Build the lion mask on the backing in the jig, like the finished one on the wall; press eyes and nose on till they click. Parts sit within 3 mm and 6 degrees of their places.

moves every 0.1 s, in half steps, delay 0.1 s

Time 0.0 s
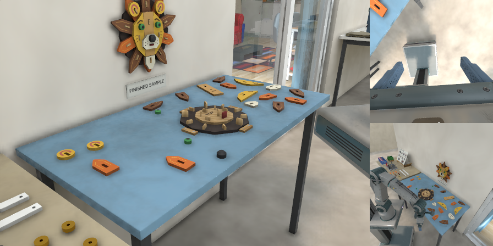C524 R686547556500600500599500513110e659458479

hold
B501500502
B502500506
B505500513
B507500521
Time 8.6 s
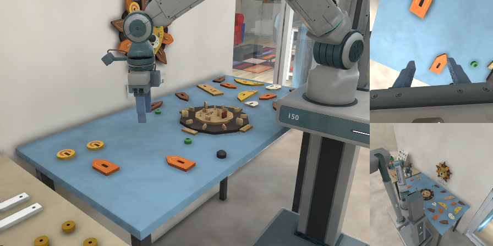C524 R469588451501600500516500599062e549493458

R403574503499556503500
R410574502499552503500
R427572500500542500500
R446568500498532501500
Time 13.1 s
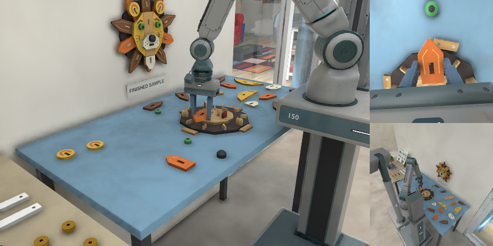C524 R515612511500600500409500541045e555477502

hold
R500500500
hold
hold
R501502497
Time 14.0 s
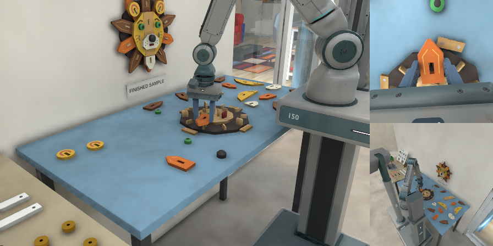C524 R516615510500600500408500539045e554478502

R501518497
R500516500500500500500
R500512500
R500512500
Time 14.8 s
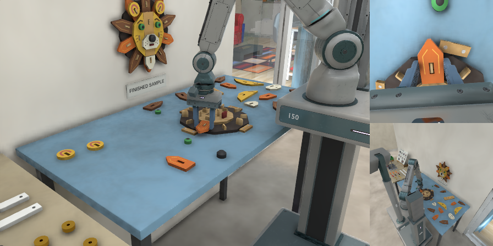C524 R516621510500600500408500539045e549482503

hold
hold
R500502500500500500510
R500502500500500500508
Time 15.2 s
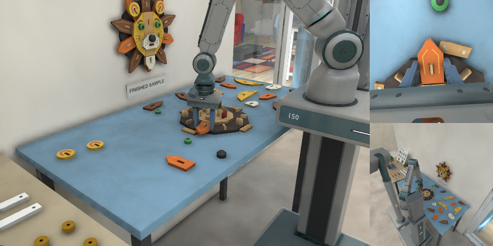C524 R516622510500600500408500539048e549482503

hold
hold
R500496500
R500484500
R497466504502500499500
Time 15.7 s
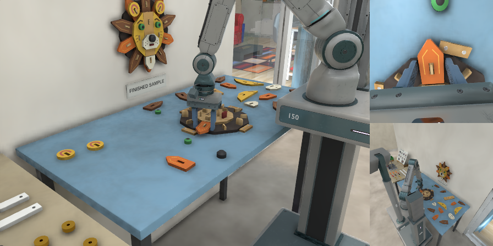C524 R516621510500600500408500539053e550482503

R491446513504500498500
R480438528505502497540
R463450552511504495540
R446468576516506492525
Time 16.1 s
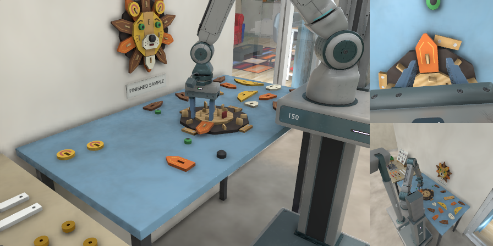C524 R513610515502600503409500540086e555477501

R432486593520508490500e459536489
R427496605522508489500
R424500609523508489500
R423500611523508489500
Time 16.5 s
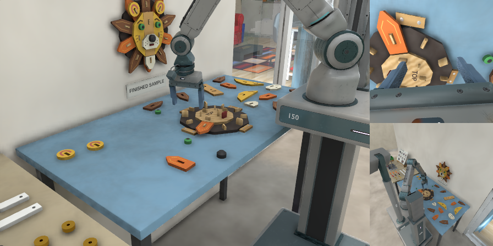C524 R501607532508598515411501545096e548483500

R424500609523508489500
R426502608523508489500
R427502605523508489500
R431510596522508489500
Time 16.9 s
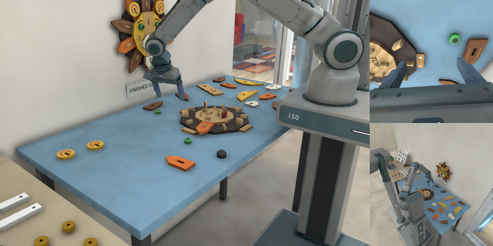C524 R482607558520592532414501551096e532506505

R445526578516506492500
R463536556513504494500
R480534532
R490526512
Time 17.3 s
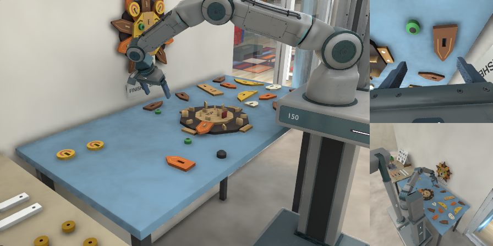C524 R472611573528587540417501555096e526522511

R497512504
hold
R500500500
hold
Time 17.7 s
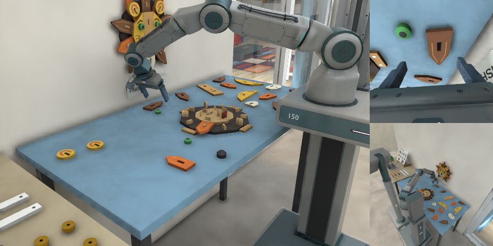C524 R471614574527587541417500555096e525526512

R500506500
R500518500
R498528501
R499536503
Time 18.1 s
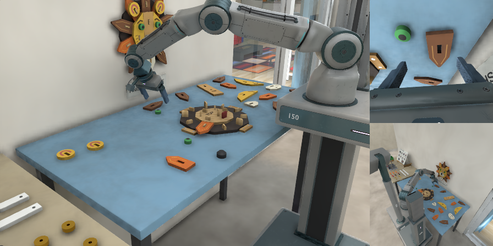C524 R471618574527587541417500555096e524528513

R501534502502502499500
R500524500
R500512500500500500500
R500504500
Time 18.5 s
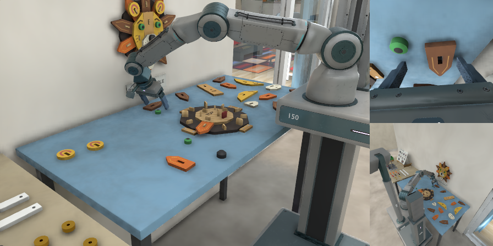C524 R471623575528586542417500556096e523533513

hold
R500500500500500500460
R500500500500500500460
R500500500500500500460
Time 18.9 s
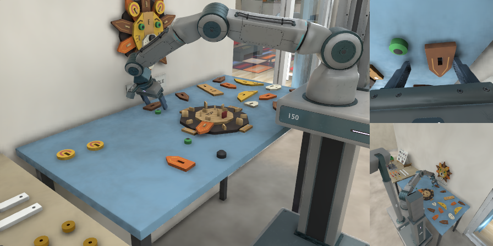C524 R471623575528587542417500556055e523533513

R500500500500500500460
R500500500500500500490
R500500500500500500490
R500500500500500500490
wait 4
R500488500
R502474499
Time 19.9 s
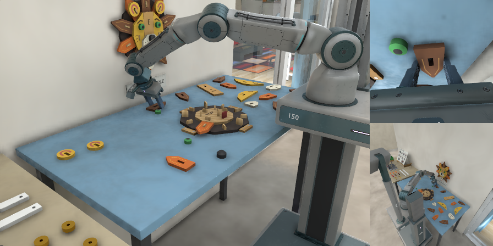C524 R471623575528587541417500556045e524532513

R511452499500498500500
R523438497
R546436493500498500500
R571444490500496500500
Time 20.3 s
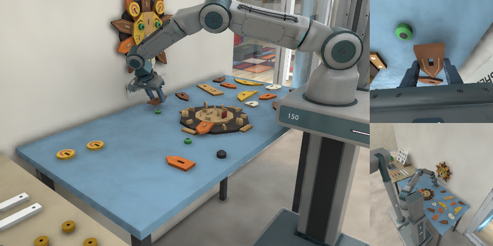C524 R474613574527587542416500555045e527519510

R596464486500492500500
R613482485500492500500
R619494484499492498500e540424463
R621496483501492497500e539434465
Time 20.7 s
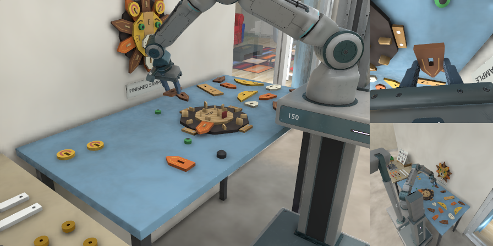C524 R496606571524587543413499550045e536499503

R624498484501492497500e541440471
R622498485499492498500
R617502485499492498500
R610508484500494500500
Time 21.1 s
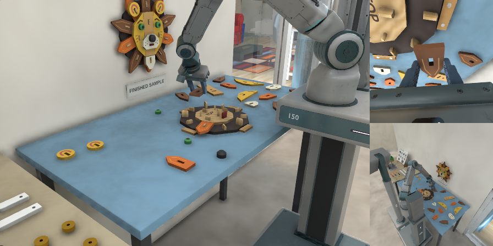C524 R522606568522587545410500544045e544487498

R590522487500494500500
R566534490
R540534496501498497500
R519526497
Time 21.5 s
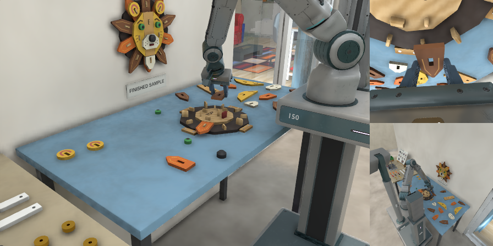C524 R538611566520587546409500541045e545486495

R506514499
hold
hold
hold
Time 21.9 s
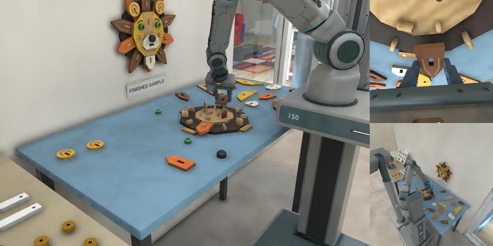C524 R541614565521586546408500540045e542489495

R497506499498500501500
R498512501
R498514501
R500512500
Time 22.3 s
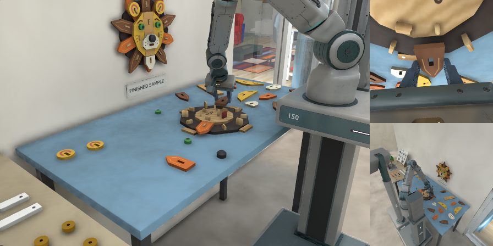C524 R540616566520587545408500540045e542490495

R500510500
R500510500
R500512500
R500514500
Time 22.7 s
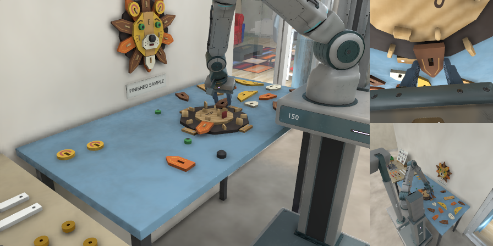C524 R540618565520587545409501540045e540492496

R500514500501500502500
R500512500
hold
R500502500
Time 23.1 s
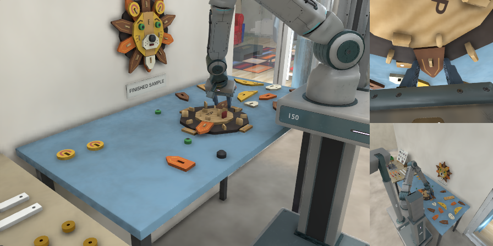C524 R540621565520587546408500540045e538494495

hold
hold
R500502500500500500510
R500502500500500500508
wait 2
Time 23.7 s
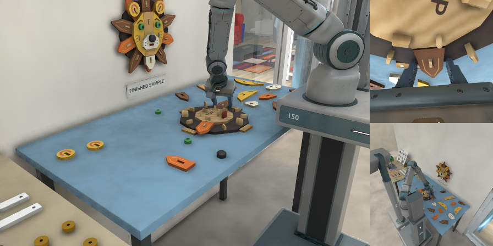C524 R540621565520587546408500540053e538495495

R500492500
R500480500
R502460508
R503440521
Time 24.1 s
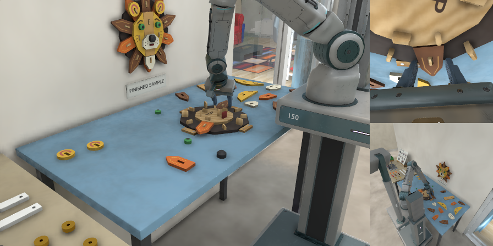C524 R540618565520587546408500540053e541491496

R506438544500502500540
R509454573500502500540
R513474603500504500538
R514490624500504500500
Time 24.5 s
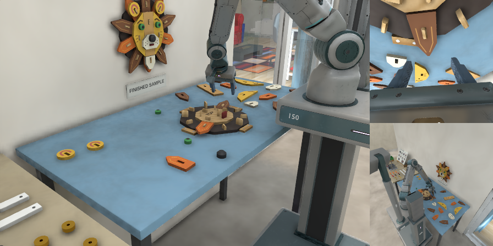C524 R542608575520587545409500541089e547484502

R517498634500504500500
R519500633500504500500
R519500633500504500500
R517500634501504502500
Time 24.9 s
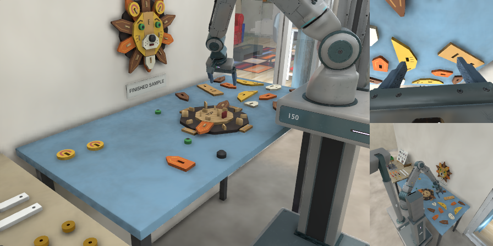C524 R545606606522587544410500545096e552489530

R517502634501504502500e523540593
R518502632500504500500
R516502632500504500500
R517500634501504502500
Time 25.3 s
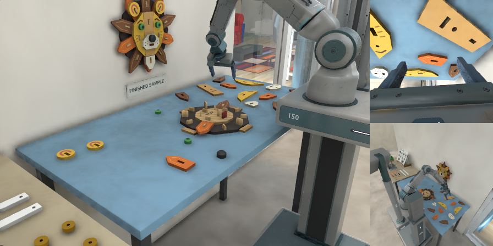C524 R549606635524587543412501548096e558499550

R519502633503504501500
R517502630
R513512616501502502500
R511528595501502502500
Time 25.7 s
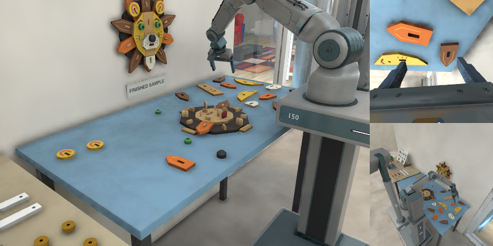C524 R553607663525587543413500550096e566516568

R507538564
R501536533
R497524513502500499500
hold
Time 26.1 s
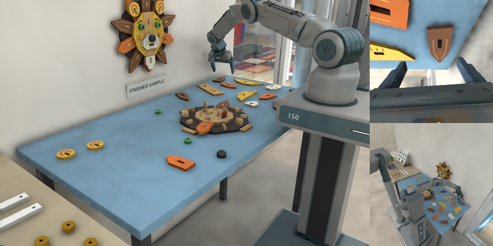C524 R555613675525587542414500551096e569528575

hold
R498498501501500502500
R500500500
hold
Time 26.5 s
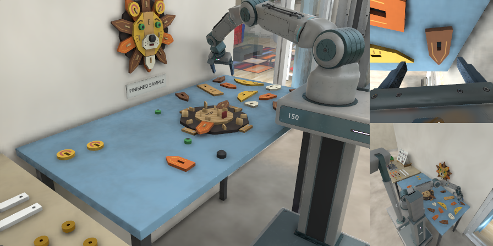C524 R555614675526587543414500551096e568529575

R499500498
hold
R500502500
R500512500
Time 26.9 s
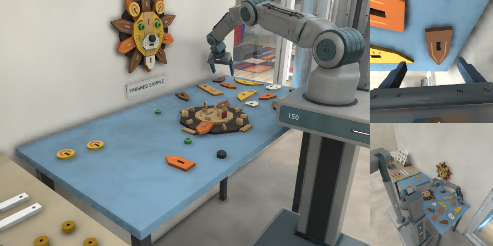C524 R554614675525587543414500551096e568529575

R499526498
R497534499
R497536499
R499528498
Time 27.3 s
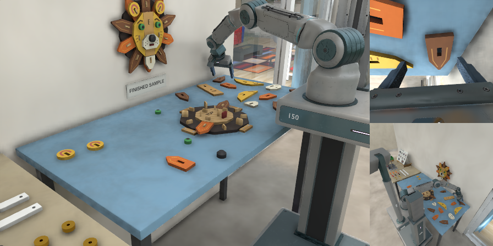C524 R554620675525587543414500551096e568534576

R499514498
R500506500
hold
hold
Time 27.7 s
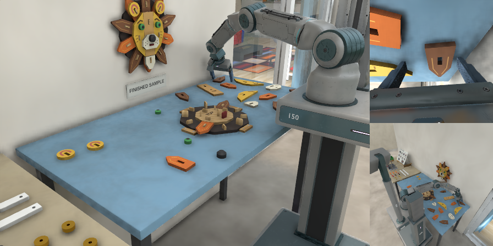C524 R554623675525587543414500551096e568535576

R500500500500500500460
R499500498500500500460
R500500500500500500460
R500500500500500500460
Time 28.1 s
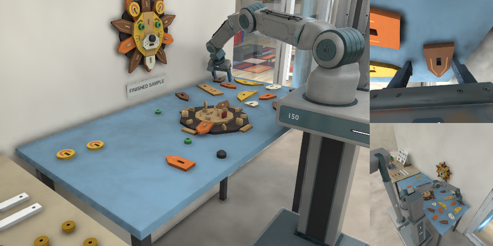C524 R554623675525587543414500551056e568536576

R502500499500500500460
R502500499500500500460
R500498500500500500460
hold
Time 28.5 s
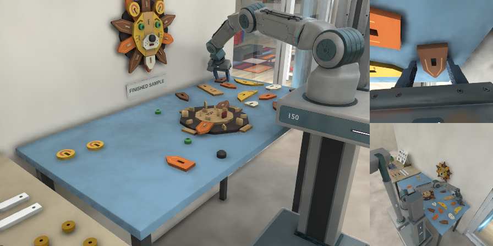C524 R554623675525587543414500551045e568535576

R500500500500500500490
R500500500500500500490
R500500500500500500490
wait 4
R500486500
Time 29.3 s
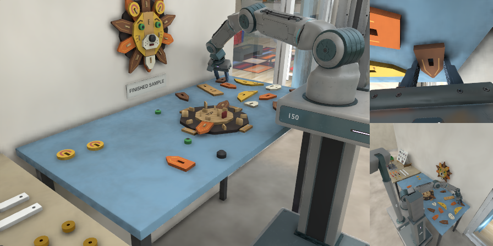C524 R554623675525587543414500551045e568536576

R498468496
R493446486500496500500
R488432470500490500500
R476434443500480500500
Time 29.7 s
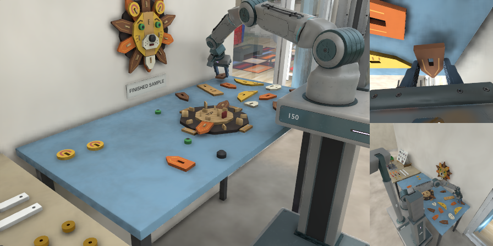C524 R553615673524587544413500549045e567530574

R463448416500472500500
R454470393499464498500
R451488382499460498500
R448500376498458501500
